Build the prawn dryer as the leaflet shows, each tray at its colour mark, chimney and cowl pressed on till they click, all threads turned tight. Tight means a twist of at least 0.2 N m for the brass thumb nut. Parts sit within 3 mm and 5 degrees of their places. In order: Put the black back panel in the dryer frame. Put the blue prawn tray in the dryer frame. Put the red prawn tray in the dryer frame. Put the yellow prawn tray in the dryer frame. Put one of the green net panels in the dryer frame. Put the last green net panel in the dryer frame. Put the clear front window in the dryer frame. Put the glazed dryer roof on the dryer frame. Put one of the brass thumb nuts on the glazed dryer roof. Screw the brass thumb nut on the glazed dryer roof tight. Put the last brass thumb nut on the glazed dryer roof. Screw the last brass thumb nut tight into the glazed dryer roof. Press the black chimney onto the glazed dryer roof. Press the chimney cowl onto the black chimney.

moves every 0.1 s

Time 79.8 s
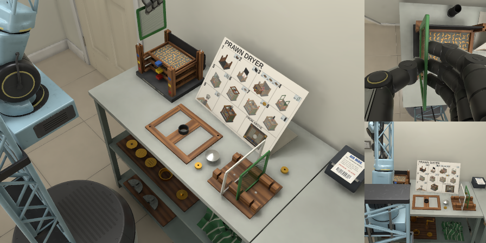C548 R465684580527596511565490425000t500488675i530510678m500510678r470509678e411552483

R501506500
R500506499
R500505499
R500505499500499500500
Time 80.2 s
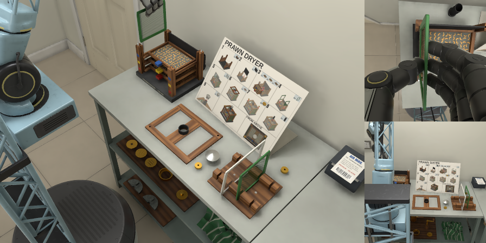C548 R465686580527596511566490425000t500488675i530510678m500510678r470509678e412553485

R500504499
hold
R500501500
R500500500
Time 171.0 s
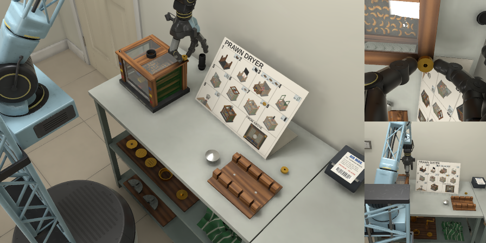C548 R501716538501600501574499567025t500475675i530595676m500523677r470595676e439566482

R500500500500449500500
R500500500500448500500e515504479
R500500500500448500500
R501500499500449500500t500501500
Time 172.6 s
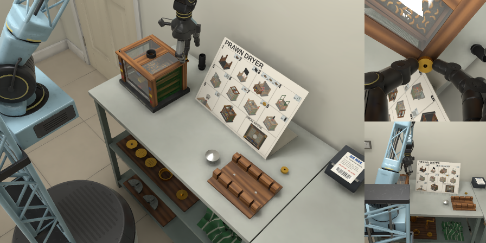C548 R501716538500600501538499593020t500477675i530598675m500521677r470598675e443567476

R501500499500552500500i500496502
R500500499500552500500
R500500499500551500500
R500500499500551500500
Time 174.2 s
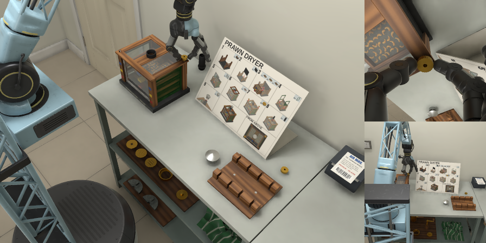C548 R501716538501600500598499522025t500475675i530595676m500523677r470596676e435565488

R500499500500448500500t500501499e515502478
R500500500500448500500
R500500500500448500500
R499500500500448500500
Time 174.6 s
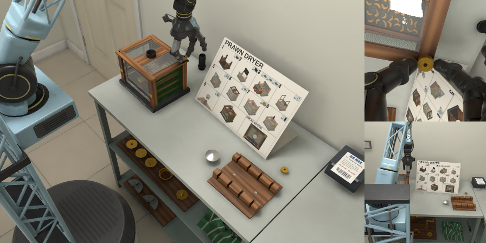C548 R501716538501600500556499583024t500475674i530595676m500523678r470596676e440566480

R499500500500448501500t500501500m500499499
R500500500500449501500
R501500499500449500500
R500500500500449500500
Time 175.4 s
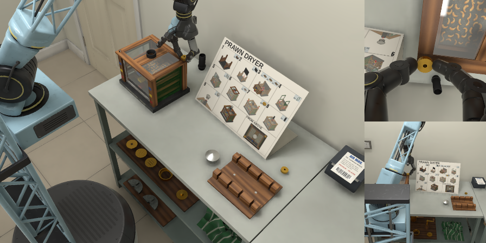C548 R501716538501600500425500566021t500476675i530617664m500520677r470616664e452571465

R500500500500522500500t500511497r500492506
R500500500500547500500t500511497i500492505m500484495r500492505
R500500500500552500500i500496503r500492505
R500500500500552500500i500497502r500492505
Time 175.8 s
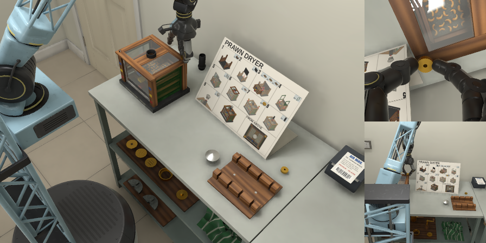C548 R501716538501600501478500598020t500477675i530609670m500521677r470606670e448569470

R500500500500552500500i500495503m500484494r500492505
R500500500500552500500i500498501r500493504
R500500500500552500500t500509497i500498501m500484494r500496502
R501500499500552500500i500497501r500498501
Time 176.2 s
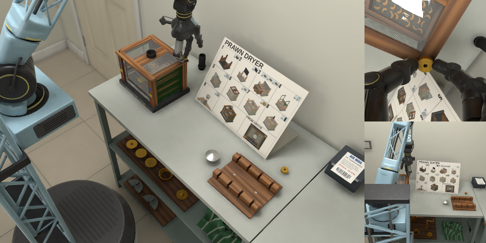C548 R501716538500600501551499586020t500477675i530606671m500521677r470599675e442567478

R501500499500552500500m500485495r500498501
R501500499500552500500i500496502
R500500499500551500500i500495502
R500500499499551500500i500495503e489499516
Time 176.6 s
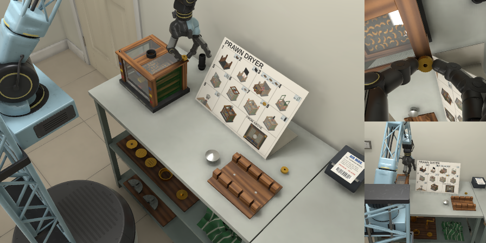C548 R501716538500600501593499537020t500477675i530601674m500521677r470598675e437565485

R500501499499552500500t500508497i500495502m500486495r500499500
R501501499500552500500i500496502
R500501499500551500500t500505499i500499500m500492498
R500501499500551500500t500501500i500502499m500499500r500501500
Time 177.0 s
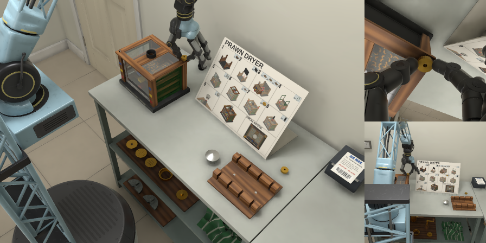C548 R501716538500600501593500464021t500477675i530596676m500521677r470597676e432565492

R500501499499546500500t500500499i500503499m500501500
R499501499499527500500t500500499m500501500
Rt500500499m500501500
hold
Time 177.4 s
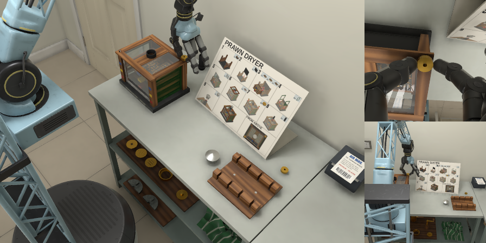C548 R501716538500600500570500429025t500475675i530599675m500523678r470598675e429566497

hold
R500500500500479500500t500501500
R501500500500459500500
R501499500500449500500
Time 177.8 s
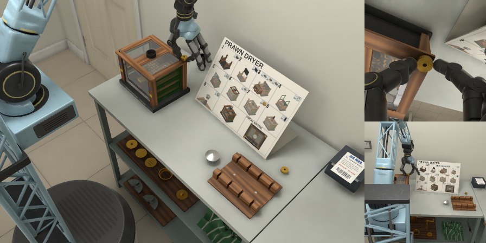C548 R501716538501600500591500459025t500475675i530599675m500523678r470598676e431566494

R500499500500448500500
R500499500501448500500
R500500499501448500500
R500500500500448500500
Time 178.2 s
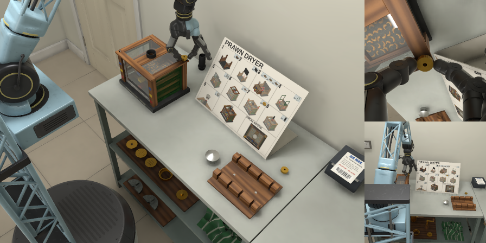C548 R501716538501600501594499533025t500475675i530599675m500523678r470598676e435565487

R499500500500448500500e515502479
R500499500500448500500
R500500499500449500500
R499500500500449501500
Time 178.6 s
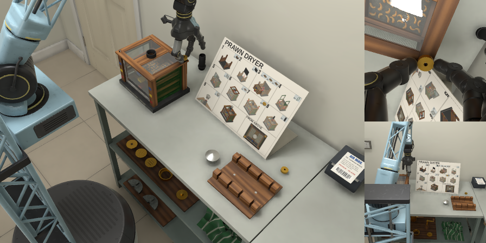C548 R501716538501600501547499588025t500475675i530599675m500523678r470598676e441566479

R499500501500449501500
R501500499500448500500
R500500499500448500500
R499500500500449500500t500498501i500507496m500501500r500506496
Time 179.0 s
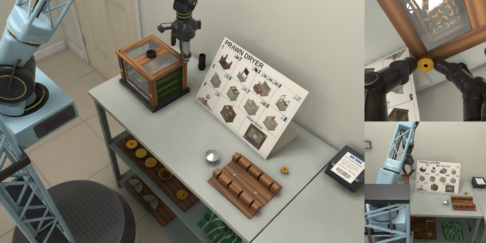C548 R501716538501600500474500596025t500475675i530599675m500523678r470598675e447568471

R500500500500449500500t500501501i500526482r500527481
R500501499500448500500t500503499i500523484m500493498r500524484e517510478
R500500500500467500500t500502500i500518486m500497500r500520486
R500500500500507500500t500502499i500506495m500496499r500506495
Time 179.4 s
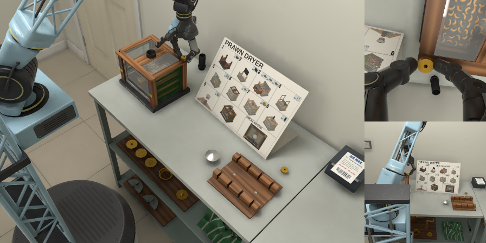C548 R501716537501600501427500568024t500476675i530623659m500523678r470624658e452571464

R500500501500539500500t500506498i500497503m500490497r500499501
R500500501500551500500t500511496i500493506m500482493r500493505
R501500500500552500500r500491507
R501499500500552500500t500512496i500492507r500492506
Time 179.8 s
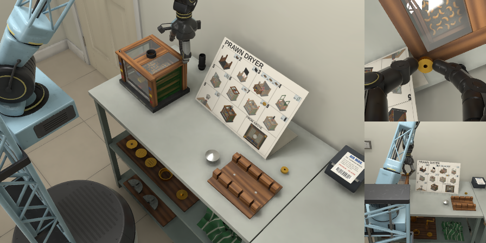C548 R501716538500600500489500599021t500477675i530617663m500521677r470616664e447569471

R501499500500552500500i500492506m500483494r500492506
R501499500500552500500i500492506r500492505
R501499500500552500500r500492505
R501500499500552500500r500492505
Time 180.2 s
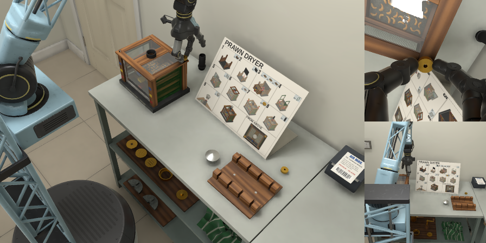C548 R501716538500600501560499580021t500477675i530609670m500521677r470606671e441566479

R501500499500552500500r500492505
R501499499499552500500e488498516
R501499499499552500500
R501500498500551499500
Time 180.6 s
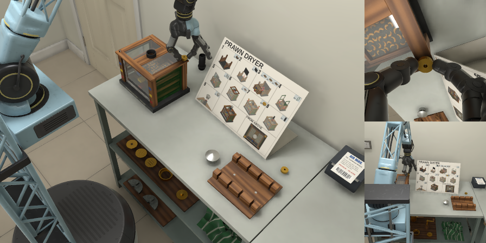C548 R501716538500600501599500517021t500477675i530609670m500521677r470600675e436566486

R501500498500551499500
R500500498500552500500t500508498m500487496
R500500498499552501500t500503499m500496499
R500500498499549500500t500500499m500501500
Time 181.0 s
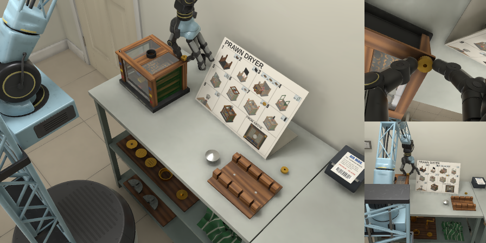C548 R501716538500600501584500446022t500476675i530609670m500521678r470599675e431566494

R500500498499518500500t500500499
R499500499500478500500t500500499m500501500
R500500499500454500500
R500500499500448500500
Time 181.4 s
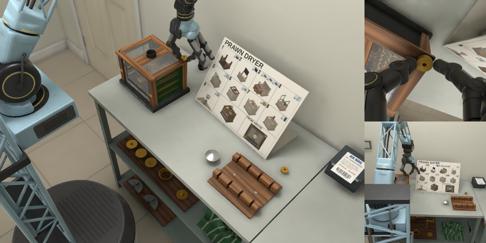C548 R501716538501600500593500464025t500475675i530609670m500523678r470599675e431566493

R500500500500447500500
R500500500500448500500e515500479
R500499500500448500500t500501500
R500499500500448500500
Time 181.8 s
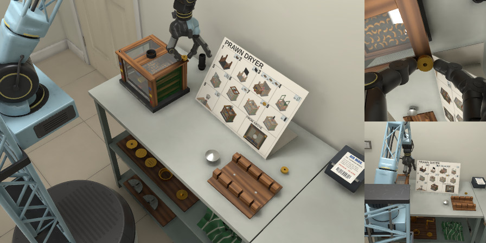C548 R501716538501600500588499547025t500475675i530609670m500523678r470599675e437566485

R500500500500449500500
R500500500500449501500
R500500500500449501500
R500500500500448500500m500499499
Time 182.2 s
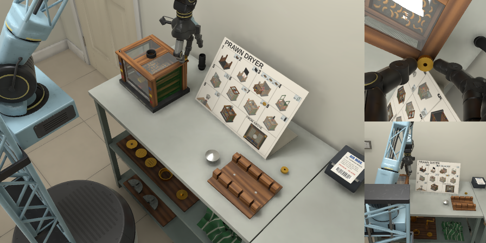C548 R501716538501600500533500594025t500475675i530609670m500523678r470599675e442567478

R499500499500448500500
R499500499500448500500
R500500500500449501500m500499500
R500500500500449501500t500501500i500515488m500496499r500524483e517509478
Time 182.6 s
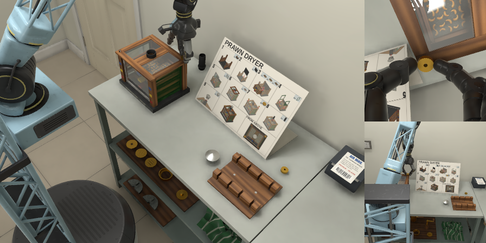C548 R501716538501600500468500595025t500475675i530609670m500523677r470599675e448569470

R500501500500449500500t500506499i500512491m500489497r500518488
R500500499501461500500t500511497i500506495m500483494r500507495
R500500500500498500500t500510497i500496503r500493505
R500500500500533500500t500510497i500493505m500483494
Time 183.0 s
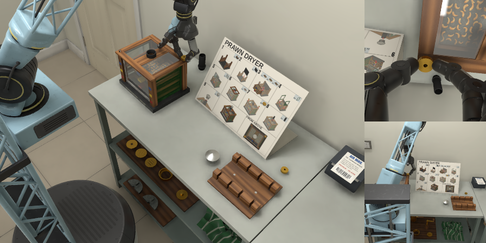C548 R501716538500600500435500576020t500478675i530613667m500521677r470611668e452571464

R500500500500550500500i500495503r500492505
R500500500500553500500i500498502m500483494r500493504
R500500500500553500500t500510497r500494503
R500500500500553500500i500502499r500494503
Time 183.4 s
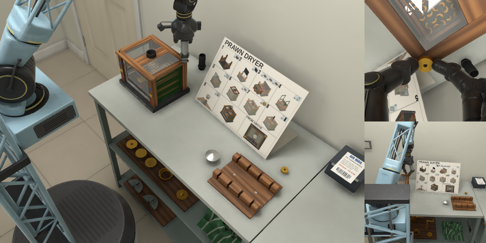C548 R501716538501600501505499600020t500478675i530608670m500521677r470603673e446568473

R500500500500552500500i500499500r500494503
R501500499500551500500i500497501r500494503e489496516
R501500499500551500500
R500500499500552500500i500495503r500496502
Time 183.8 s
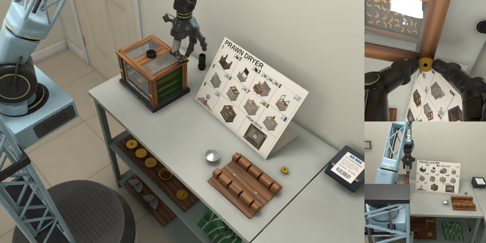C548 R501716538500600501564499577020t500478675i530605671m500521677r470597675e441566480

R500500500500552500500i500493504
R500500499500552500500
R500500499500552500500
R500501499499551500500
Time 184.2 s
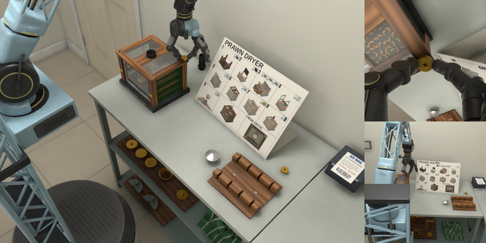C548 R501716538500600501599500511020t500478675i530599675m500521677r470595676e435565488

R500501499499551500500t500508497i500499500m500487495
R500501499500552500500t500503499m500494498
R500501499500552499500t500499500i500501500m500501500
R500501499499538499500
